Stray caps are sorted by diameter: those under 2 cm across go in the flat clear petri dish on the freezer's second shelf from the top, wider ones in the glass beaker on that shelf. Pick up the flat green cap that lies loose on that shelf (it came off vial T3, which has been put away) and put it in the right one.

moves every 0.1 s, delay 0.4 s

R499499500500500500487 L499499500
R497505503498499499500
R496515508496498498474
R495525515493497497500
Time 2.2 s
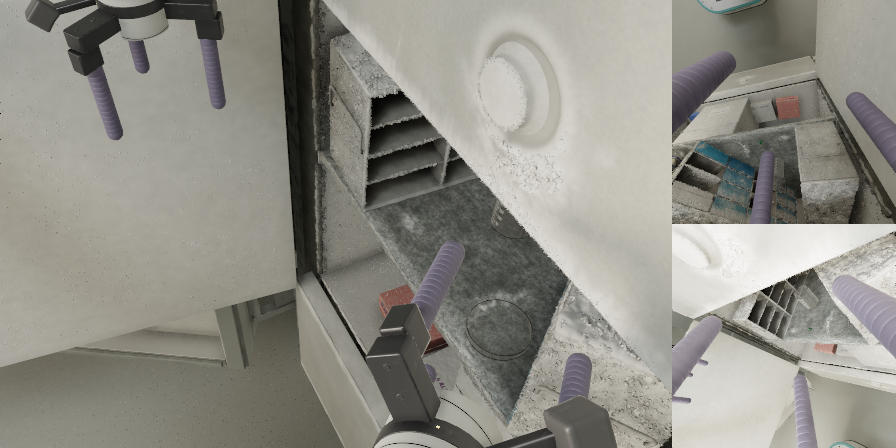C550 R527604311540530587592495460116e477617166 L451622393500600500455500589116e355573413

R494532522490496496487 L498500500
R494536527488495495500
R495540531486494495487
R496540532485494494500
R497538532485494494487 L499499500
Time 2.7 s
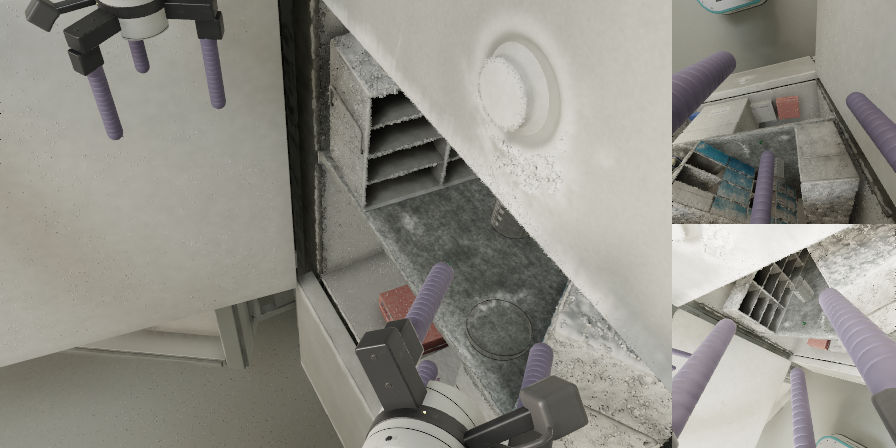C550 R525612316538535586593488464085e479614168 L451621392500600500455500589116e355572413

R497537532485494494500
R498536531485493494500
R499534530484493494500
R501533530484494493500
R502533530485494493500
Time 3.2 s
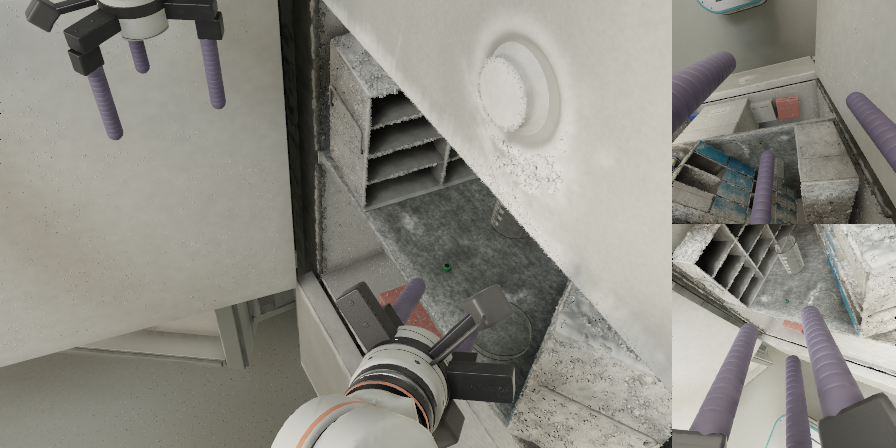C550 R524637335533556576593469483050e491595189 L451622393500600500455500589116e355572413

R503532530485493494500
R504532530485494494500
R505531531485494493500
R506531532485494494500
R508531533485493494500
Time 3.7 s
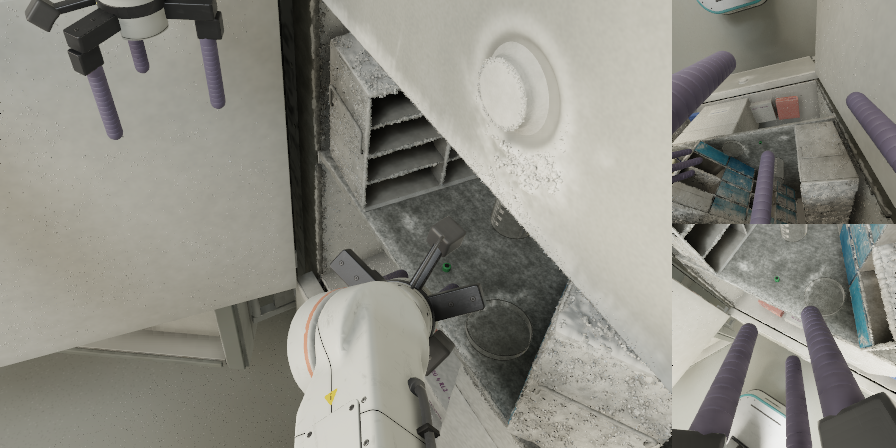C550 R525656353532573560589456507050e498584220 L450622393500600500455500589116e355572413

R512531534485493494500
R515530534486494493500
R516526532487495494500
R517521527489496495500
R516515521492496496500
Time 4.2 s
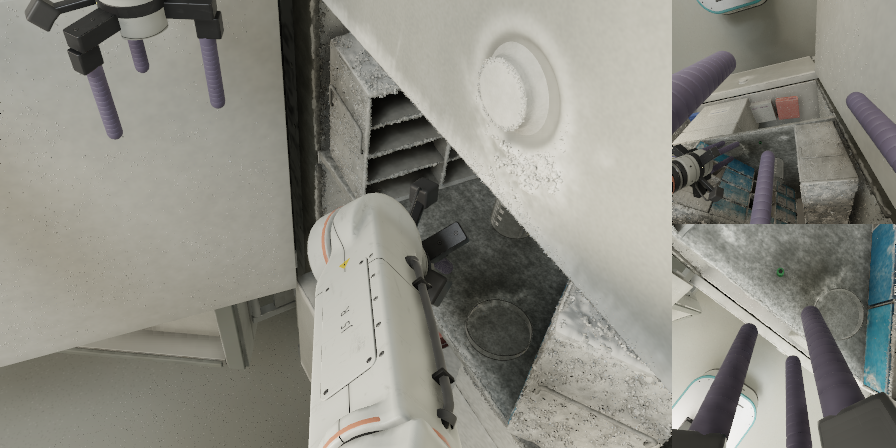C550 R529675372534585541581452532050e499584255 L450622393500600500455500589116e355572413

R513509515495497497500
R509504508498499498500
hold
R501499498500500499500
hold
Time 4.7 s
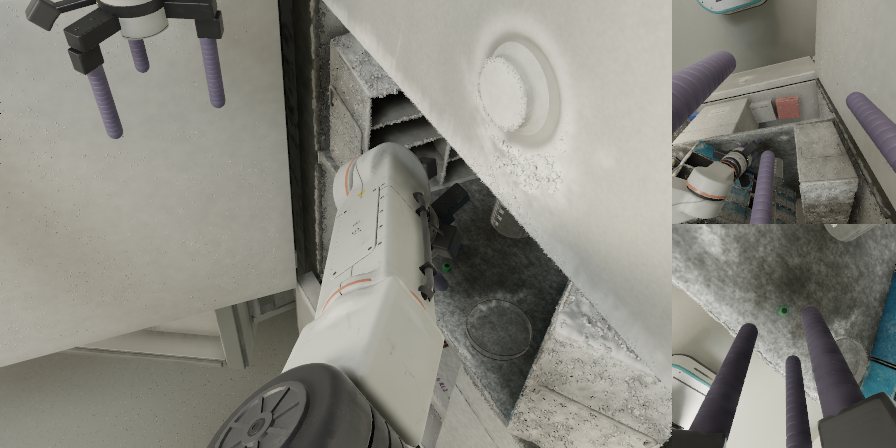C550 R538687387539588527574453548050e496595279 L450622393500600500455500589116e355572413

hold
hold
hold
R500498497
hold
hold
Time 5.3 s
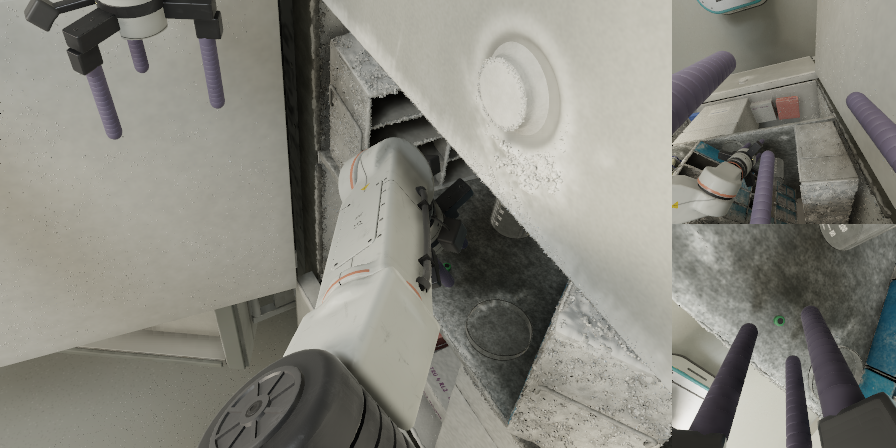C550 R539687388540588526573453549050e496595281 L450622393500600500455500589116e355572413

hold
R503502503500500500482
R507506507
R508510508
R506512506
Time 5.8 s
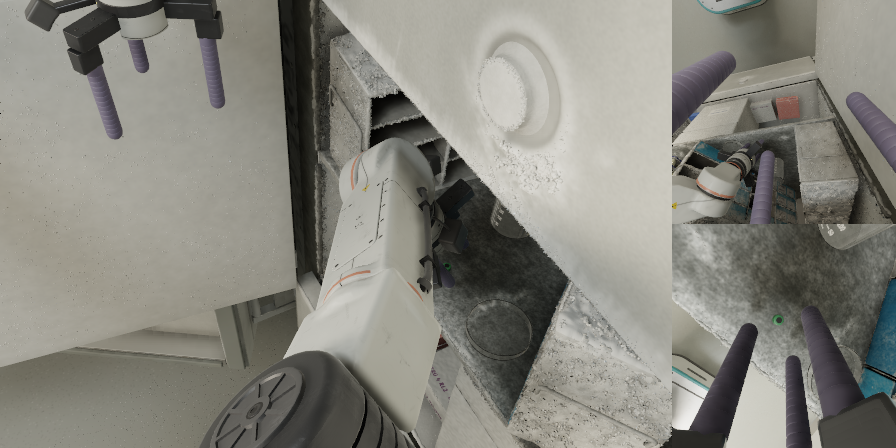C550 R539687388540588526573452549050e496595280 L450622393500600500455500589116e355572413

R503510502
R502506500501500500500
R500503499
R499501498500500500479
hold
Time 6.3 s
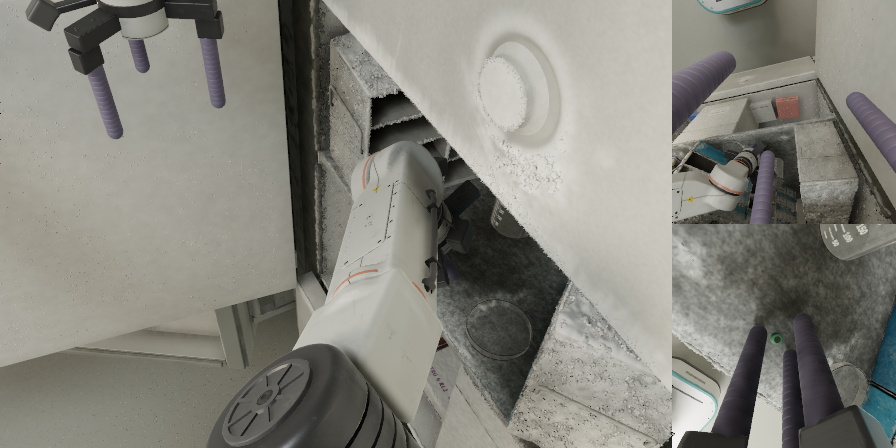C550 R543692392539588526573453549032e496601285 L451622393500600500455500589116e355572413

R499502499
hold
hold
R500500498
hold
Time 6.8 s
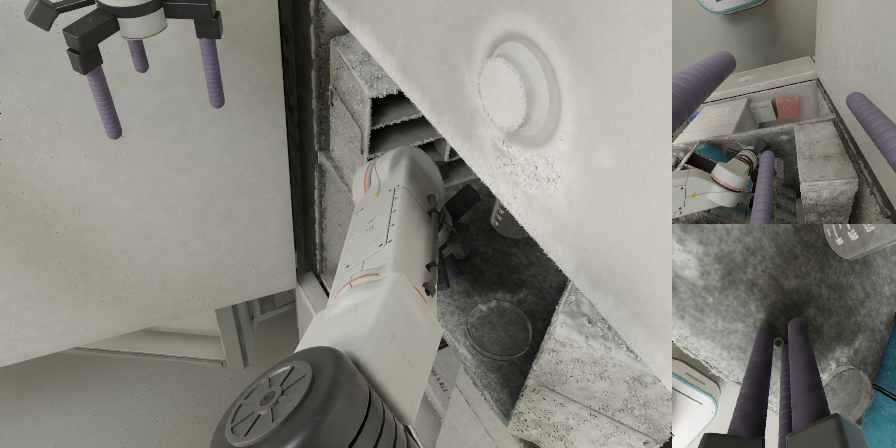C550 R543693392539588526574453549015e497602285 L450622393500600500455500589116e355572413

R500500498500500500506
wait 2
R501492496500502500500
R503484493500505500500
R507479484500507500500
R511481474500510500500
R516486465500513500500
R518493460500515500500
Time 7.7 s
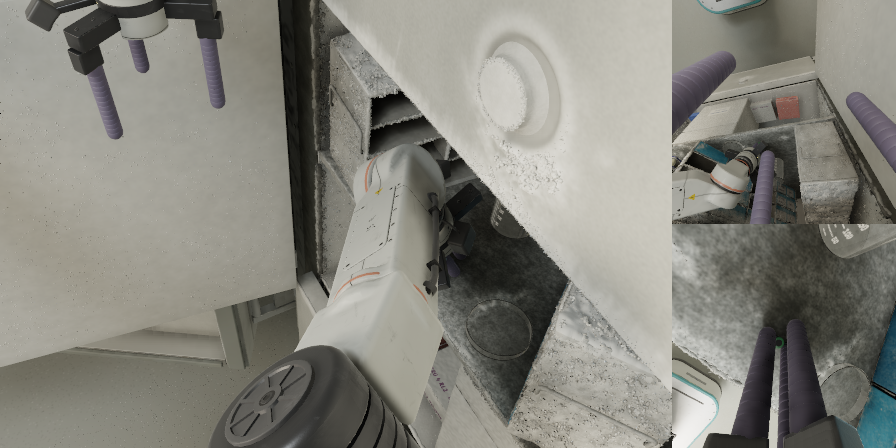C550 R543691391540588525575453547015e497602285 L451622393500600500455500589116e355572413

R518499462500514500500e502492487
R516503467500512500500e502496491
R512504474499509500500e503500493
R508504481499505500500e503502495
R504502489500503500500e502502499
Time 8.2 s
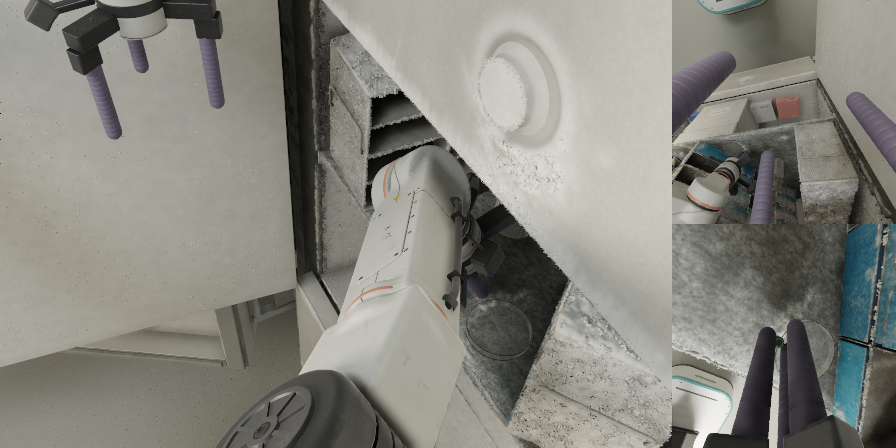C550 R552685375545588516583453529015e497594277 L450622393500600500455500589116e355572413

hold
R500498499500500500500
hold
hold
hold
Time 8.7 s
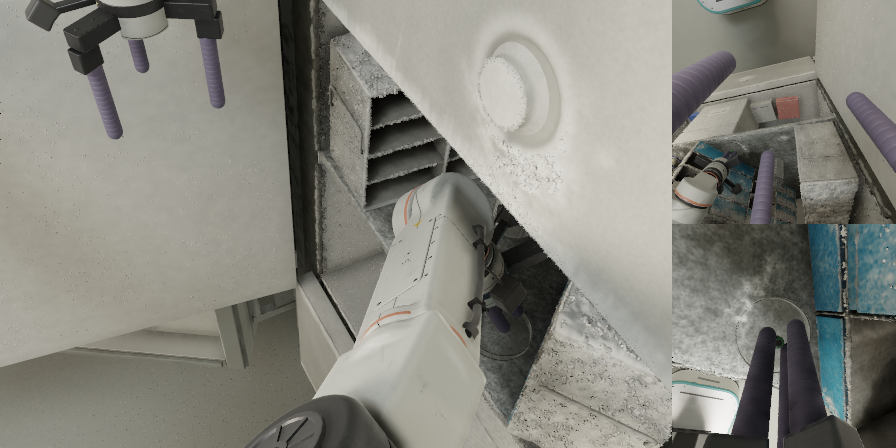C550 R557687365546588510586453518015e498592272 L450622393500600500455500589116e355572413

hold
hold
R498499499
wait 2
R500499498
hold
R501502498
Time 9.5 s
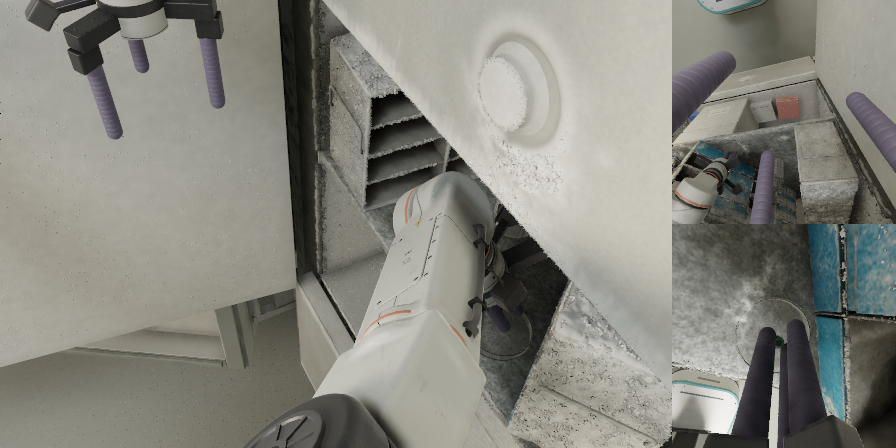C550 R557687365546588510586453519015e498592272 L450622393500600500455500589116e355572413

R502508497
R502511497
R501510498
R500506498
R499502498
hold
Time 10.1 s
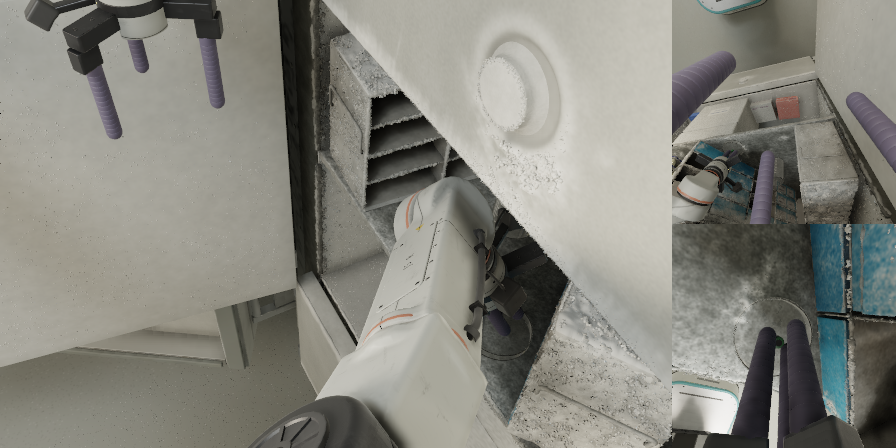C550 R557689365546588510586453519015e499593272 L450622393500600500455500589116e355572413

hold
hold
R500499499500500500510
R499499499500500500507
hold
hold
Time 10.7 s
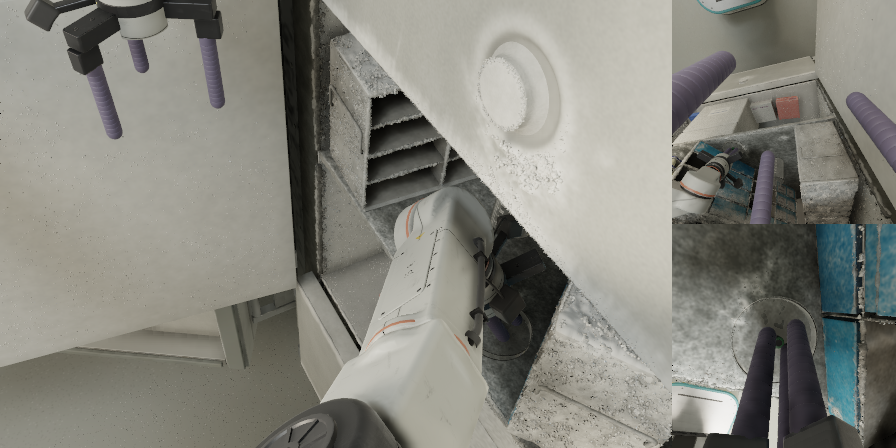C550 R557692364546588510586453519015e500595273 L450622393500600500455500589116e355572413

hold
hold
R499495498
R497488498
R491482497501500499500
R484479495
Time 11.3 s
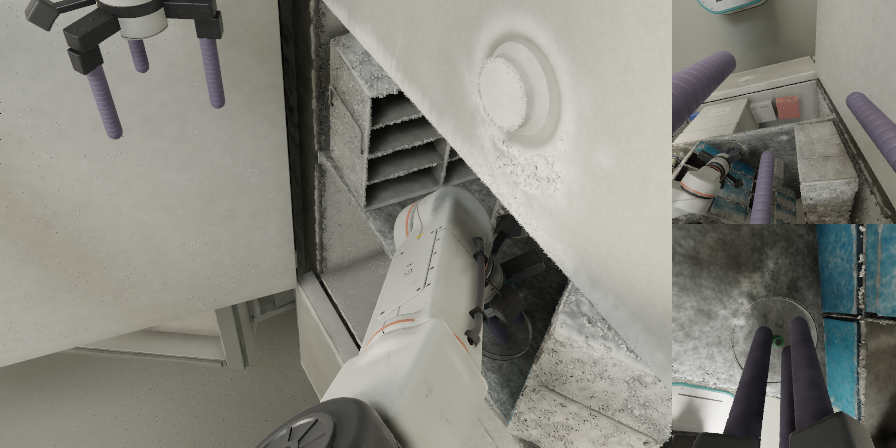C550 R557692364546588510586453519022e499595273 L450622393500600500455500589116e355572413

R475478493500500499500
R466480491500500498500
R460484490500500498532
R458488490500500498500
R459492490500500498540e484480498
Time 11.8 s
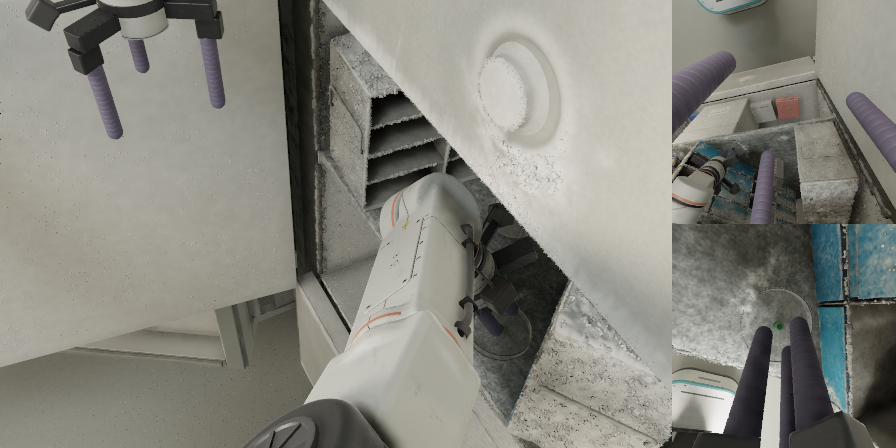C550 R551683363547588511586452519022e496587269 L450622393500600500455500589116e355572413

R462494491500500499540
R469495492500501499540
R476496494500501499540
R484498496500500500526
R493499497
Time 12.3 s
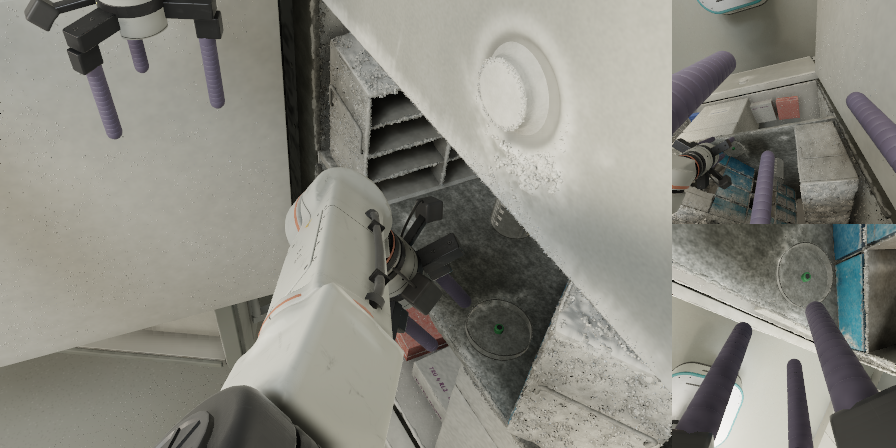C550 R530677358551585512583448519073e490576265 L450622393500600500455500589116e355572413

hold
hold
hold
hold
hold
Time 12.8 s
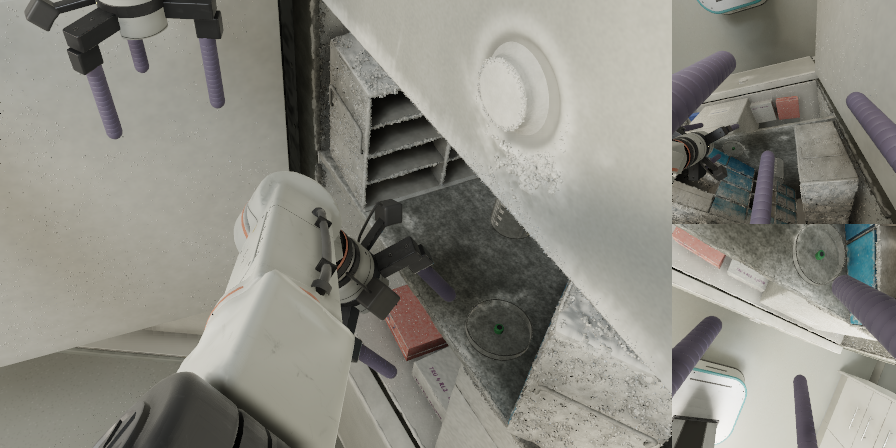C550 R521676356552585511583447518116e485571264 L450622393500600500455500589116e355572413

hold
hold
hold
hold
hold
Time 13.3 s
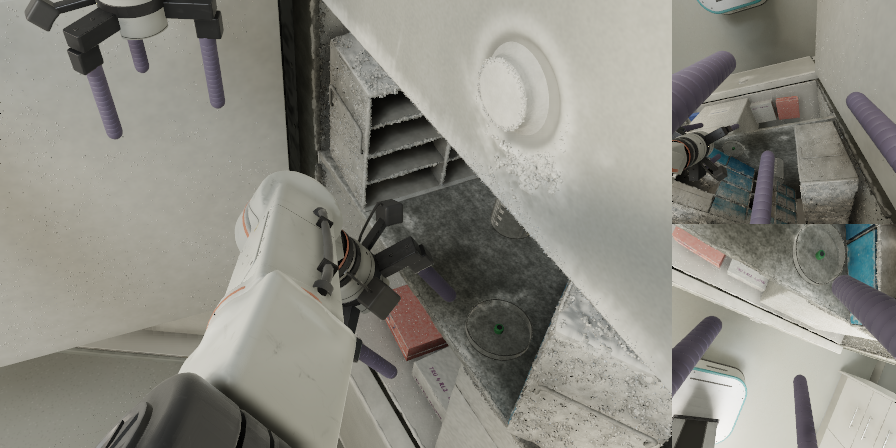C550 R521676356551585511583447518116e485571264 L450622393500600500455500589116e355572413

hold
hold
hold
hold
hold
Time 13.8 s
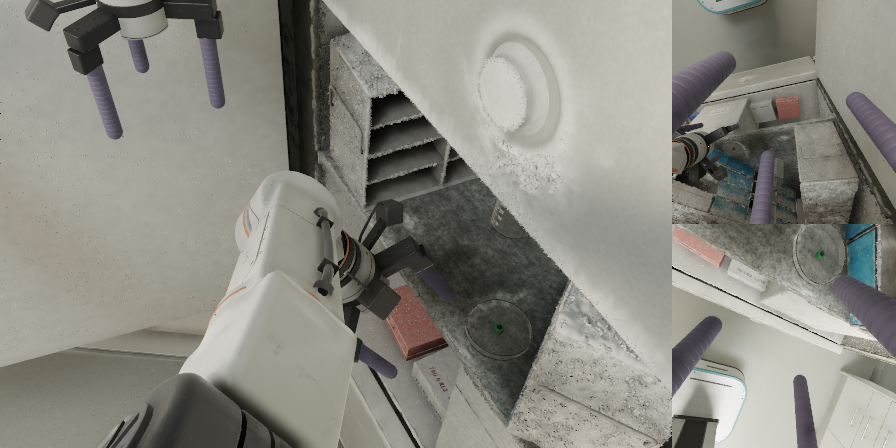C550 R521676356551585511583447518116e485571264 L450622393500600500455500589116e355572413

done
